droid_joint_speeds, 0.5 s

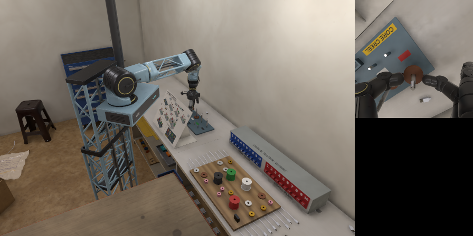R joints -58 88 42 62 -60 50 13, 209 799 65, -1 -1 -100, -9 100 -1, 35, tips 0 -32 158, 30 111 168, 0 27 160, -30 113 166. Torso joints 795. Base. Camera 758 -1016 1156, -30 79 -53, 94 34 -2

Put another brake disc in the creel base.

[-0.03, 0.14, 0.01, -0.13, -0.04, -0.02, -0.03, 0.87, 0.000, 0.000, 0.000, 0.000, 0.000, 0.000, 0.000, 0.000, 0.000, 0.000, 0.000, 0.000, 0.004, 0.000, 0.000, 0.000]
